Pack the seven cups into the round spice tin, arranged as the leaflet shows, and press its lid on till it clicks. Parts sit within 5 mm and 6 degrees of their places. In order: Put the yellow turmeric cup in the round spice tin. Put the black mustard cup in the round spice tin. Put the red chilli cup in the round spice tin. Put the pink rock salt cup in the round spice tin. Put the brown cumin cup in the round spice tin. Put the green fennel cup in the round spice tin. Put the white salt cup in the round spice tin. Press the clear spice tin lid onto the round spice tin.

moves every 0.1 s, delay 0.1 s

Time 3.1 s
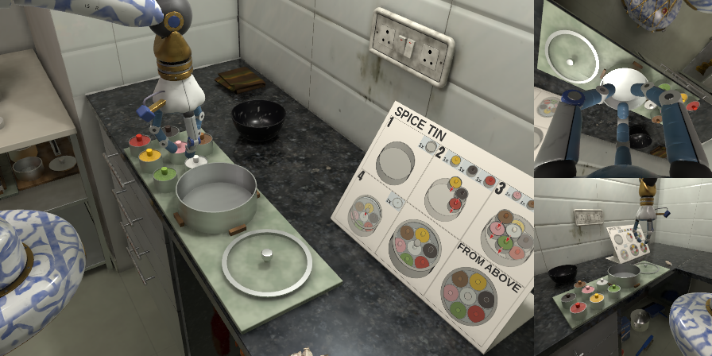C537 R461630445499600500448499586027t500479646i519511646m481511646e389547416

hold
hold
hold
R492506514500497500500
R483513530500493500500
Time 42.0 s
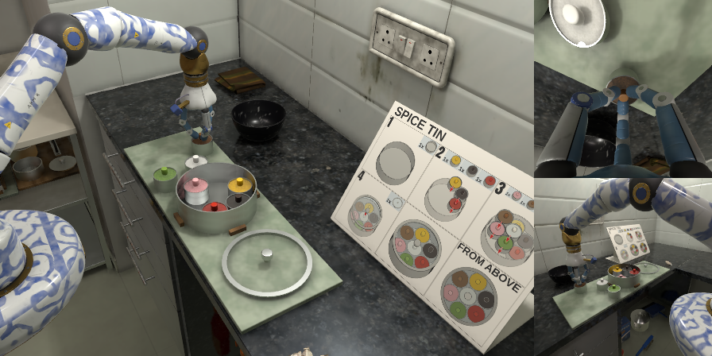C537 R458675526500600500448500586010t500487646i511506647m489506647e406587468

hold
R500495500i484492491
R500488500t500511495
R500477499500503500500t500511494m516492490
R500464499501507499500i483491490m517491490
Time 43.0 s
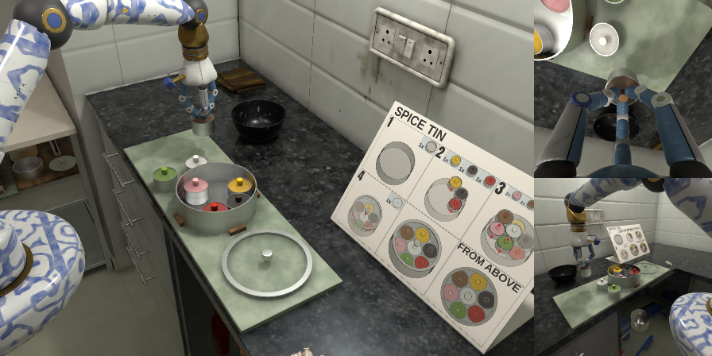C537 R462654514501600501470499595009t500488646i511506646m489506646e403574460

R516499452499513501500
R515500452499513501500
R516500452499513500500
R514502457499511500500
R512507464499509500500
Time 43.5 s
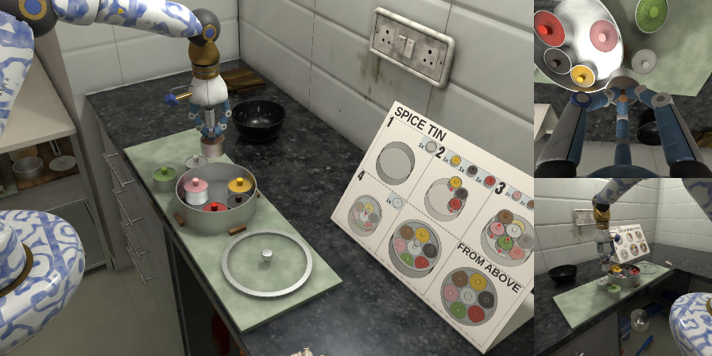C537 R470654489500600500493500600009t500488646i511506646m489506646e404565449

R509508475500507500500
R503504488
hold
hold
hold
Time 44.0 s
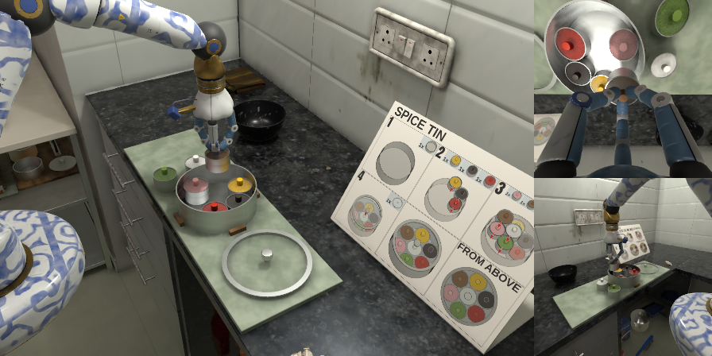C537 R472656483500600501499499600009t500488646i511506646m489506646e405564447

hold
R500500500
hold
Rm521490487
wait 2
R499504501
R498509501
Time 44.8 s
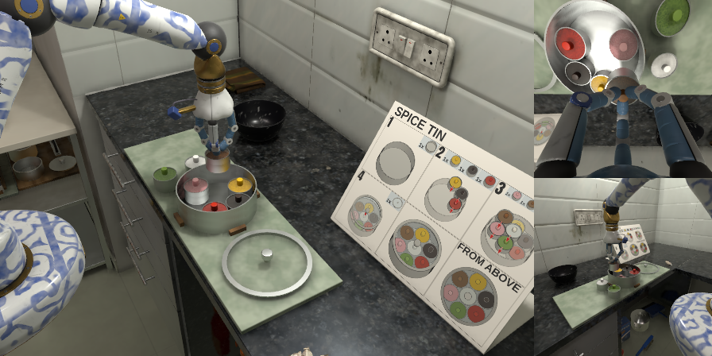C537 R472657483500600500499500600009t500488646i511506646m489506646e405565447

R499514501
R500517500e501506508
R500519499e502506508
R500519500
R500518500
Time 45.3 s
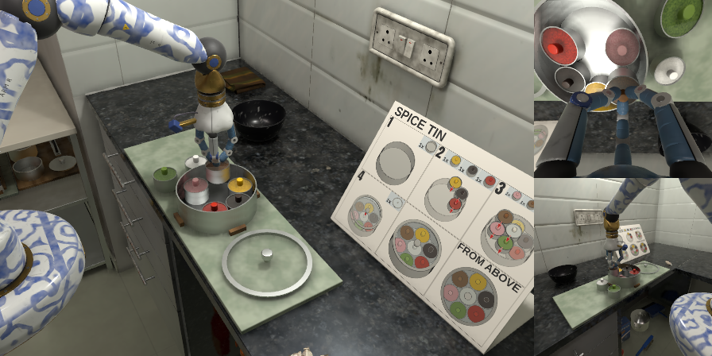C537 R472666483500600500499500600009t500488646i511506646m489506646e406567451

R500518500
R500516500
R500513500
hold
R500502500
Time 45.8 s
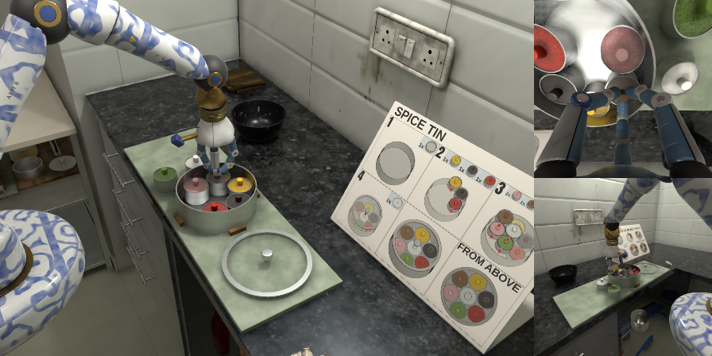C537 R472674483500600500499500600009t500488646i511506646m489506646e408570452

R500500500
hold
Rt500511495i484492491m516492491
Rt500504498i494497497m506497497
R500499500t500499500i501500500m499500500
R500497500t500499500i501501500m499501500
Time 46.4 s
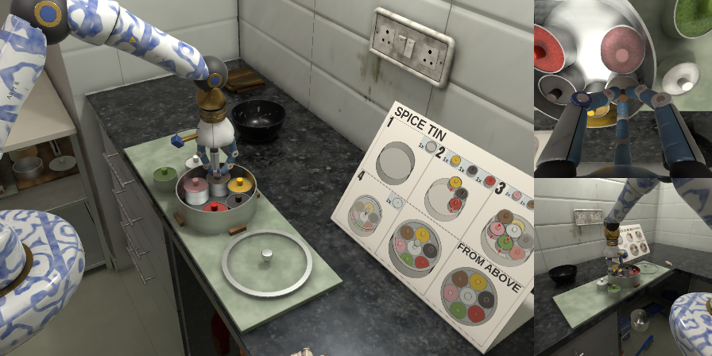C537 R472674483500600500499500600010t500487646i511506647m488506647e408570452

R500494500t500499500i501501500m499501500
R500489500t500498499i501501499m499501499
R498484500t500497499i502501499m498501499
R489477501t500498500i503502500m497502500
R478474503t500498500
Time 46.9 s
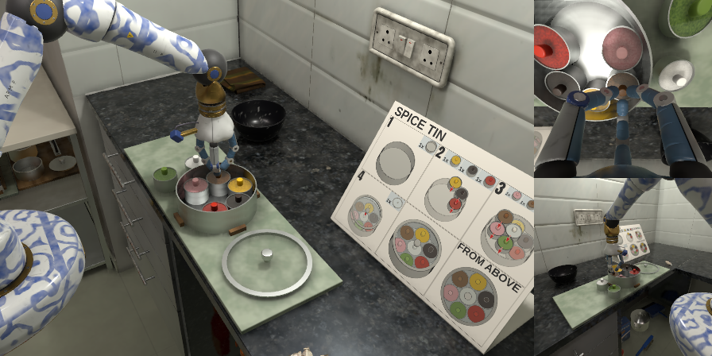C537 R471668483500600500499500600016t500484645i514508646m486507646e405566450

R465481505t500499501
R455493507t500499501
R451499508
R452502507e472488493
R459508506
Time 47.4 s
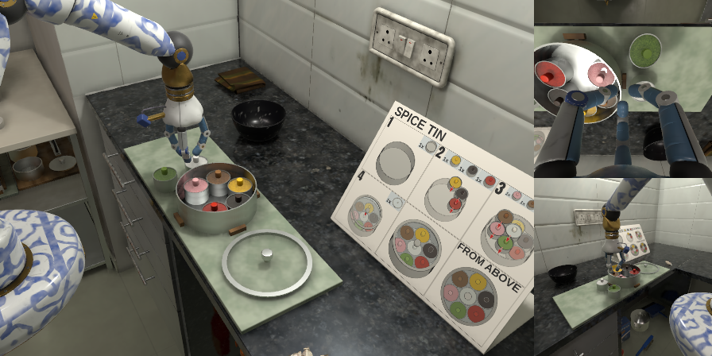C537 R450662486501600501499499600020t500482647i515509647m484509647e391557445

R471513505
R484510502
hold
hold
hold
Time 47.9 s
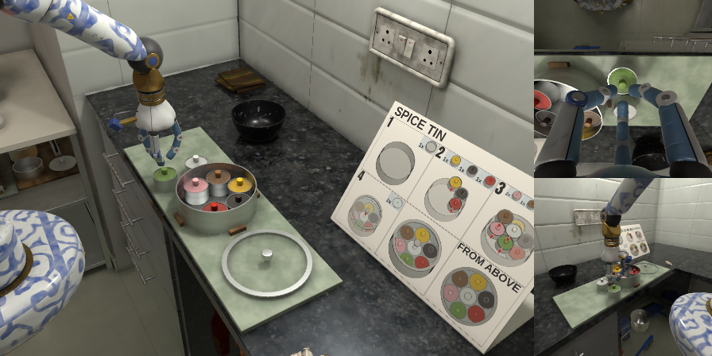C537 R439666487500600500499500600020t500482647i515509647m484509647e387557445

hold
R500512499t500497500i503502500m497502500
R501523499
R501521499
R499514499m499501500
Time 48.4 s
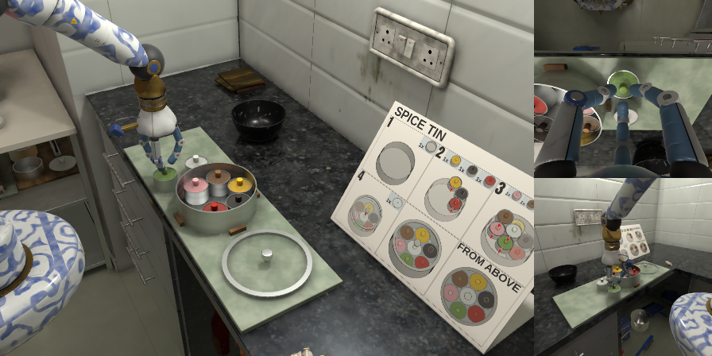C537 R439672487500600500499500600025t500479647i518510647m482510647e389559448

R499507499
hold
hold
hold
Rt500505500i496497500m504498500
hold
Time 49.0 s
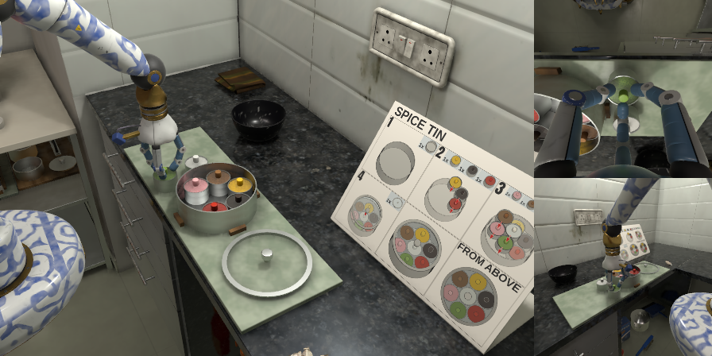C537 R439675487500600500499500600025t500480647i518510647m482510647e390560449

Rt500505500i495497500m504498500
Rt500505500i495498500m505497500
Rt500505500i495498500
Rt500505500i495497500m505497500
Rt500501499i498499499m502499499
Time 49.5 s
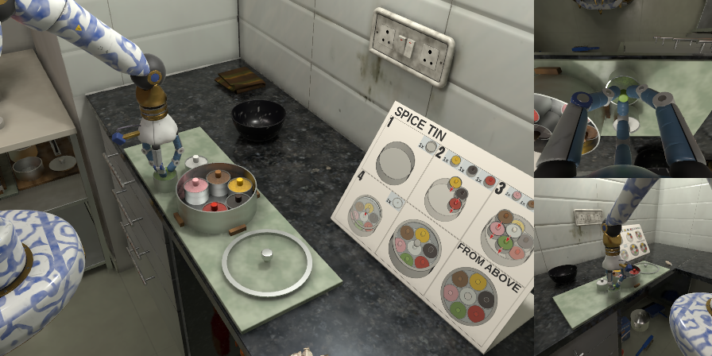C537 R439675487500600500499500600012t500487647i512507648m487507648e390560449

Rt500507496i491495494m509495494
Rt500513493i483490489m516491489
Rt500516491i480488486m520488486
R500496500m519489487
R501489500i481489487
R501478500m519489488
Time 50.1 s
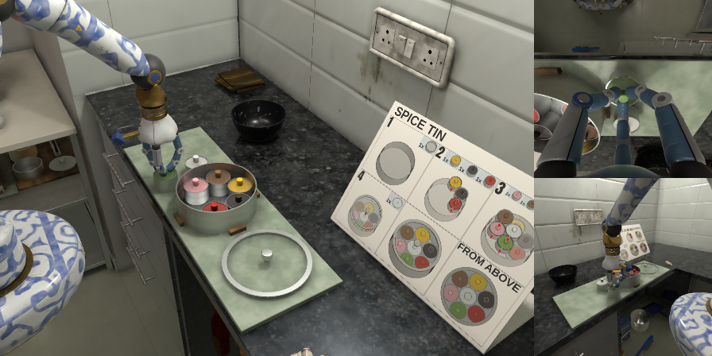C537 R439674487500600500499500600009t500489646i511506646m489506646e389559448

R500466499
R503460494
R510461486
R519471476
R525485467e505495487
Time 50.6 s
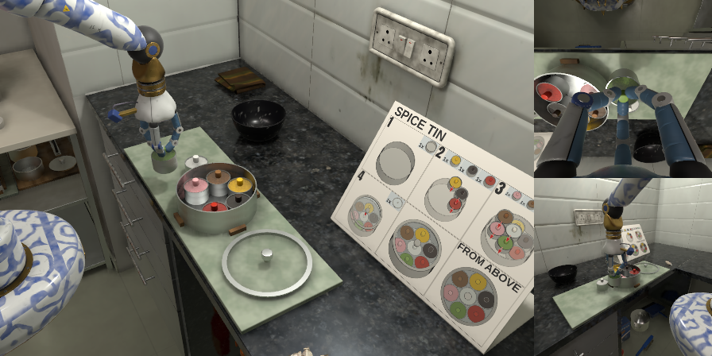C537 R442656483500600501499499600009t500489646i511506646m489507646e387553437

R529495462e508498492
R529499461
R526503464
R522508470499500500500
R515508480
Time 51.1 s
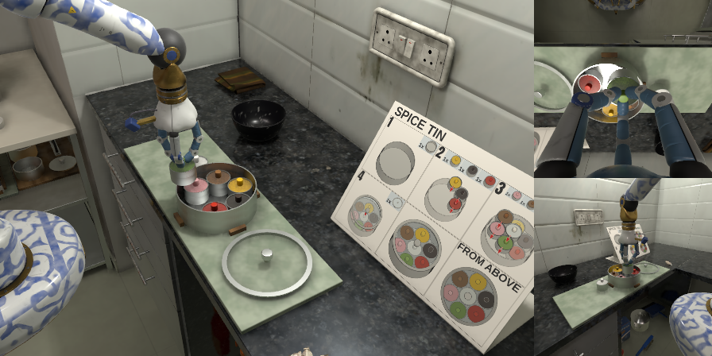C537 R457654464500600501499499600009t500489646i511506646m489506646e393553434

R507504492
hold
hold
hold
hold
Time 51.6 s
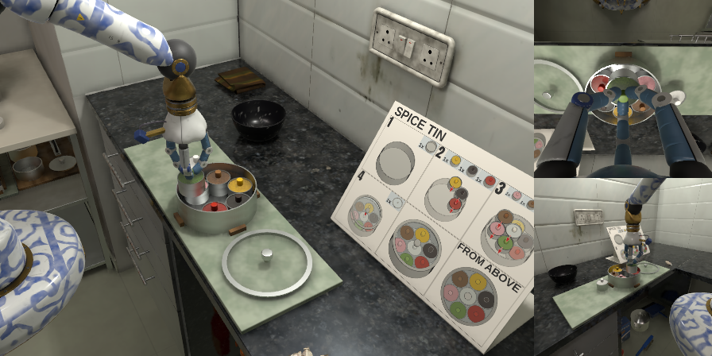C537 R460656460500600500499500600009t500489646i511506646m489506646e394553434

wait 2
R499504499
R498509498
R498514499
R499517500
R500519500
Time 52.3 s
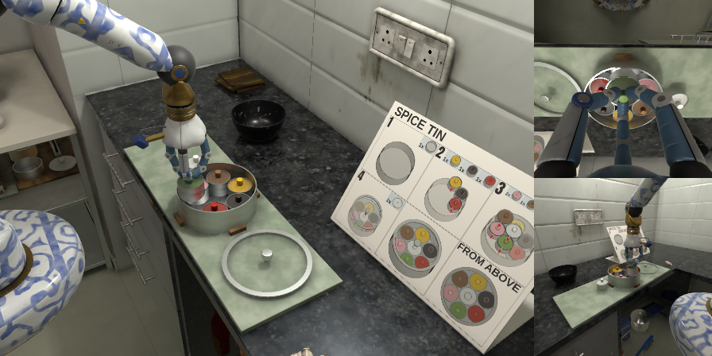C537 R459661460500600500499500600009t500489646i511506646m489506646e396554436

R500519500
R500519500
R499519500
R499516500
R500512499
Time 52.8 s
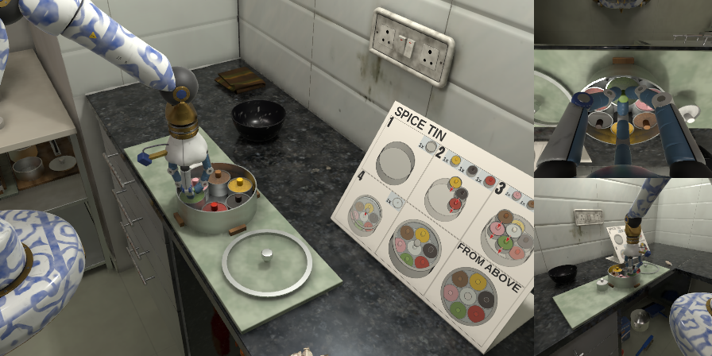C537 R459672460500600500499500600009t500489646i510506646m488507646e400558440

hold
R499502500
R499500500
hold
Rt500511494i486491491m515492491
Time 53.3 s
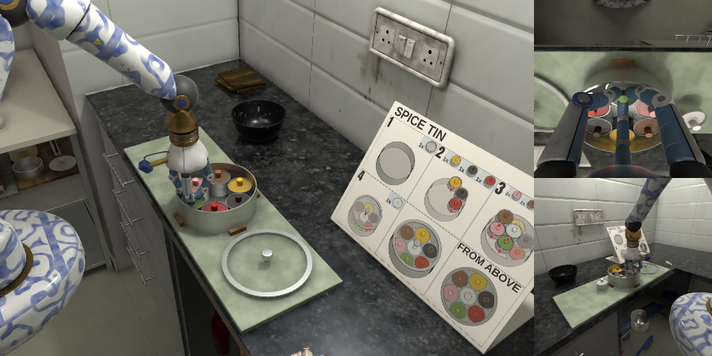C537 R459674460500600500499500600009t500489646i510506646m488507646e400558440

Rt500504498i495497497m505497497
R500498500t500499500i501500500m499500500
R500497500t500499500i501501500m499500500
R500495500t500498500i501501500m499501500
R500490500t500498500i502501500m499501500
R500484501t500497500m498501500
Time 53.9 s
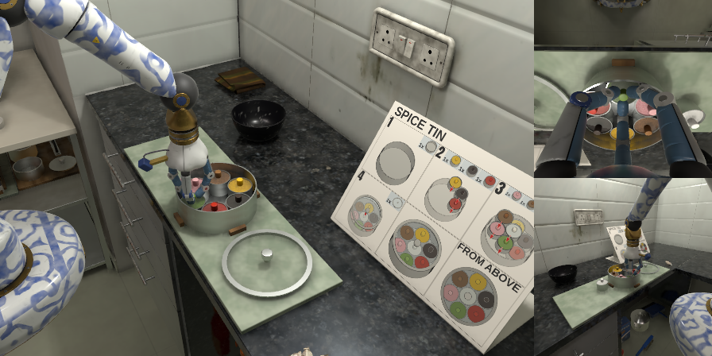C537 R459672460500600500499500600014t500486646i513508646m486508646e400557439

R499476509t500497500i502501500e489495497
R499473519500501500500t500497500i502501500e488497501
R498481532500502500500
R498492541500502500500
R498499546500502500500
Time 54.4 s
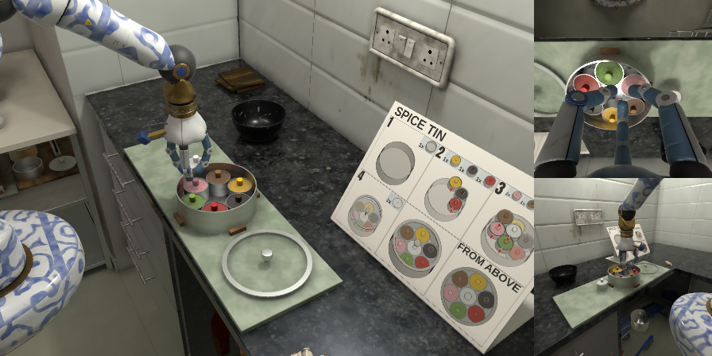C537 R458662473500600500501500600020t500482646i515509646m484509647e395557442

R498500547500502500500i501500500
R497501547501503500500
R498502544
R498508536501502500500
R498513526
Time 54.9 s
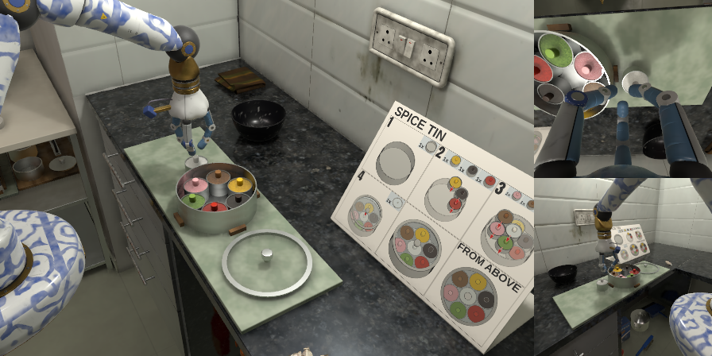C537 R457663496500600499505501600020t500482646i516509647m484509647e397566454

R499510514
hold
R500500500
hold
hold
hold
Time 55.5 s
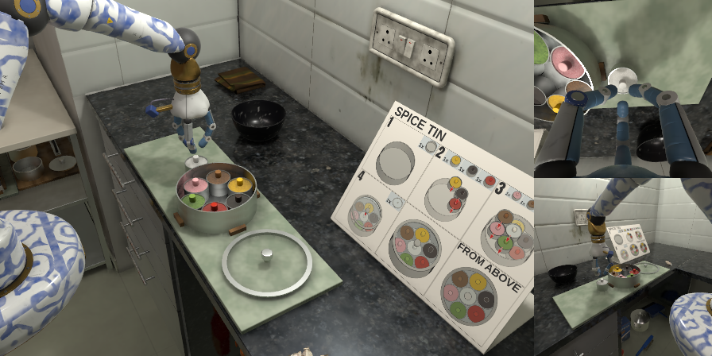C537 R457666500500600500506500600020t500482646i516509647m484509647e398568456

R500512499t500497500i503502500m497502500e499505507
R500523499e501509510
R500522500e503508507
R501514499
R500507499
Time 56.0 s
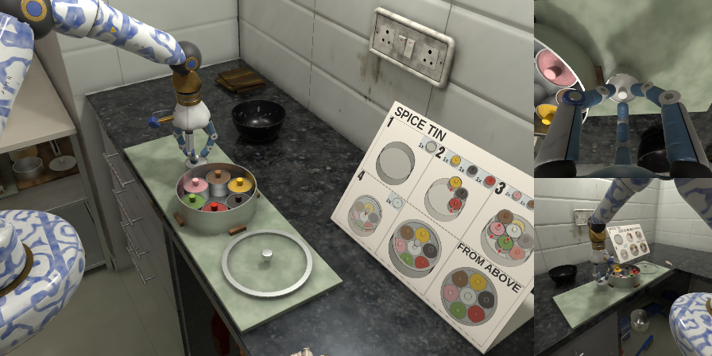C537 R457674500500600500506500600027t500479646i519511647m481510647e399571459

R500502500
hold
hold
Rt500505500i496498500m504498500
hold
Rt500505500i496498500m505498500
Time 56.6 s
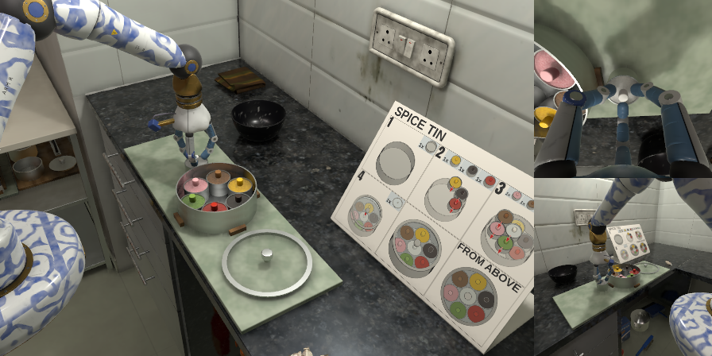C537 R457675500500600500506500600021t500483646i517510647m484509647e399571459

Rt500505500i496497500m505497500
Rt500505500i496497500m505497500
Rt500505500i496497500m505497500
Rt500499500i495498500m501499500
Rt500504498i495497497m506497497
Rt500510494i487493492m513492491
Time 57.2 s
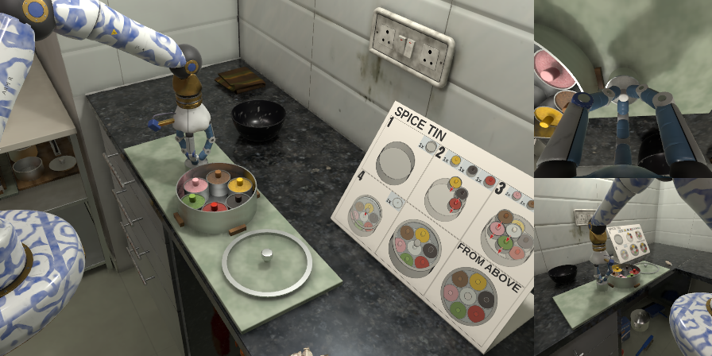C537 R457675500500600500506500600011t500487647i512506647m488507647e399571459

Rt500513494i486492491m516491490
R500496500m515492491
R500488500
R500476500
R500463500t500511494m514491491
R503458493t500512493i484491490m516490490
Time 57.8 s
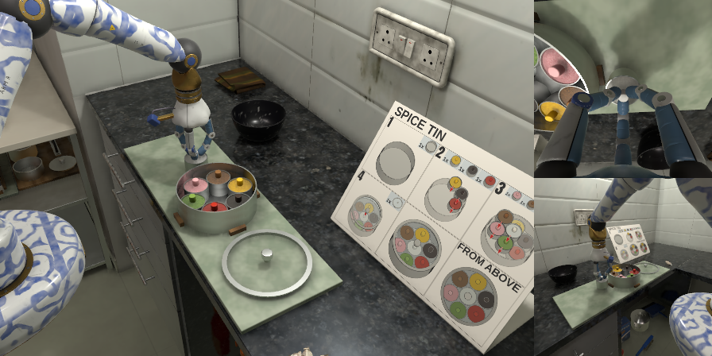C537 R457668500500600500506500600009t500488646i512506646m489507646e397568456

R508461482499499500500t500514492i483490488m518489488
R514472470499498500500t500515492i481489487m520488487
R519487461500497500500
R522497455500497500500
R523499453499497501500e509494486
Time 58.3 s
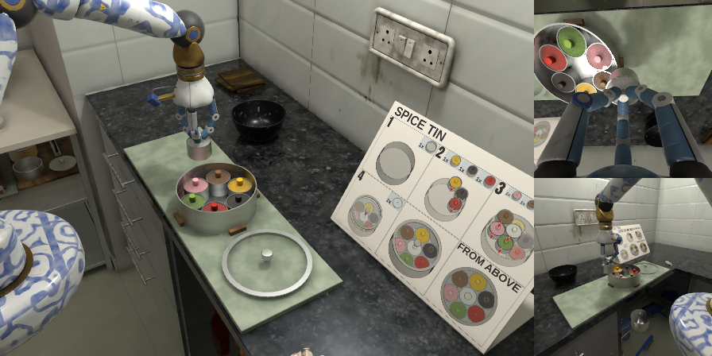C537 R464653486501600501502499600009t500489646i511506646m489506646e399561446

R520502458e509497490
R517508465500498500500e509499492
R511508476e507500495
R505504489e503501498
Re501500500
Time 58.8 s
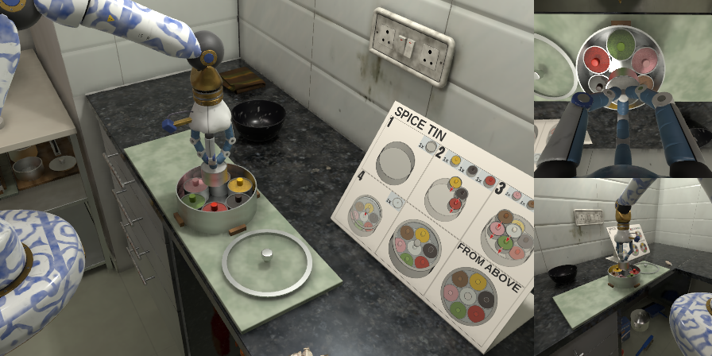C537 R472656468500600501499499600009t500489646i511506646m489506646e403560442

hold
hold
hold
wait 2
R500504500
R499510500
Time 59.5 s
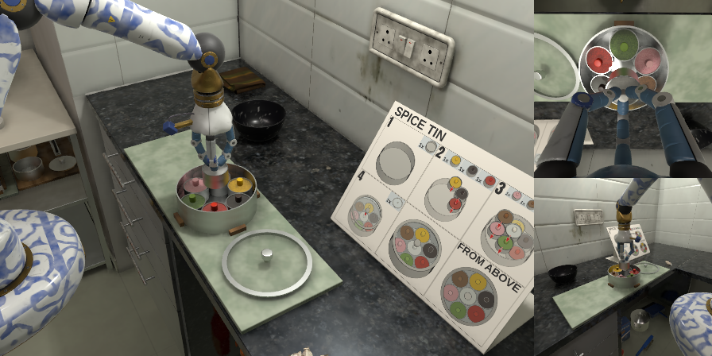C537 R472656468500600500499500600009t500489646i511506646m489506646e403560442

R499515499
R500517500
R500519500
R500519500
R500519500
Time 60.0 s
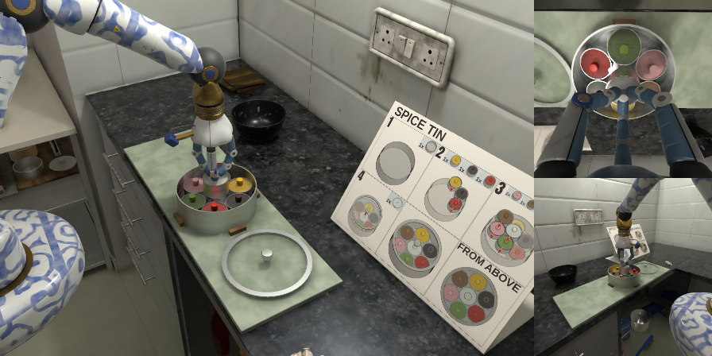C537 R472665468500600500499500600009t500489646i511506646m489506646e406563445

R500518500
R499515500
R499512500
R500507500
hold
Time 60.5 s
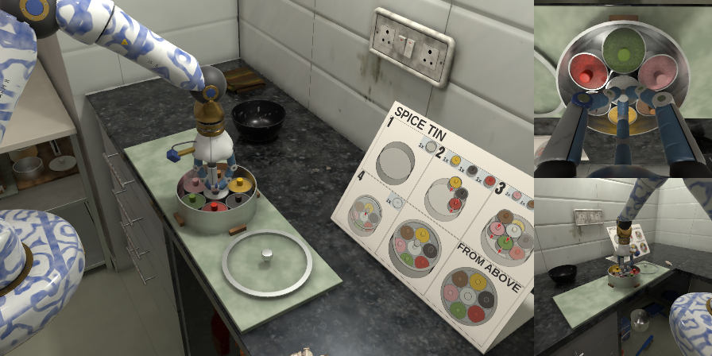C537 R472674468500600500499500600009t500489646i511506646m489506646e408565447

hold
R500499500t500511494i486492491m515490491
R500498500t500504498i495497497m505496497
R500497500t500499500i501500500m499500500
R500495500t500499500i501501500m499501500
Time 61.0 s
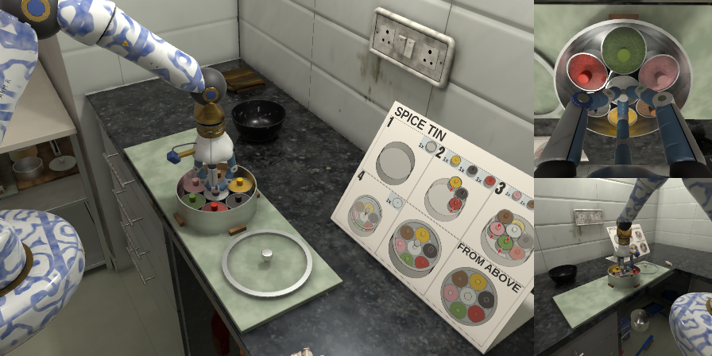C537 R472673468500600500499500600011t500487646i512507646m488507647e408565446

R500489500t500498500i501501500m499501500
R501483498i501501499m499501499
R506477491t500494500i505503500m495503500
R511474482t500489500i509505500m491505500
R519481471e505497489
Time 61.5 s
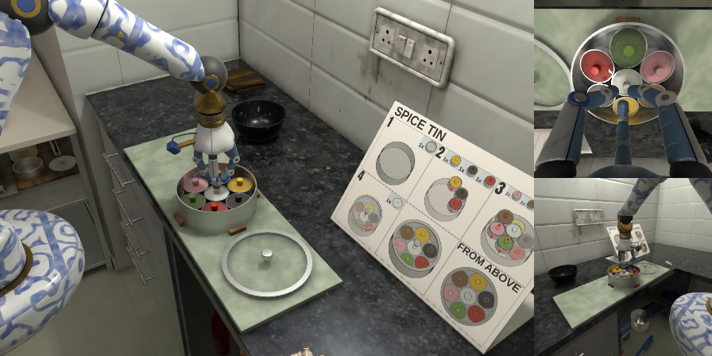C537 R475664464500600500499500600023t500481646i517510646m483510647e406562442

R524493463
R527499459
R527500457t500499500
R526500457
R527500459
